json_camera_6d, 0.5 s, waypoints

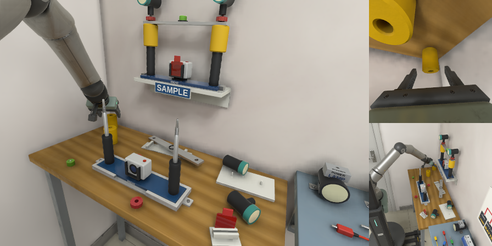R -338 -38 846, -9 41 91, -100 -3 -8, 72. Base. Camera 394, 7 -92 -38
{"arm": {"position": [-0.338, -0.038, 0.846], "rotation": [0.002, 0.912, -0.410, -0.996, -0.035, -0.083], "gripper": 0.072}, "base": [0.000, 0.000, 0.000]}

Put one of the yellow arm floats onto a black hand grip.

{"arm": {"position": [-0.342, -0.013, 0.885], "rotation": [0.002, 0.913, -0.408, -0.996, -0.035, -0.083], "gripper": 0.072}, "base": [0.000, 0.000, 0.000]}
